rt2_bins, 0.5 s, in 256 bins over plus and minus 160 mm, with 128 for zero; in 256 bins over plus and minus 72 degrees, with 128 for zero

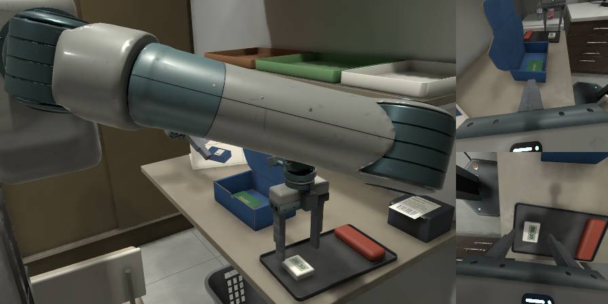R 506 -192 64, 0 0 -100, 100 -5 0, 85. L 524 330 127, 26 -78 -57, -95 -31 0, 0. Base. Camera 41 -753 581, 43 83 -35, 88 -48 -5

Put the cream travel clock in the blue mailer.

0 128 128 128 128 128 128 85 128 128 128 128 128 128 255 128 128 128
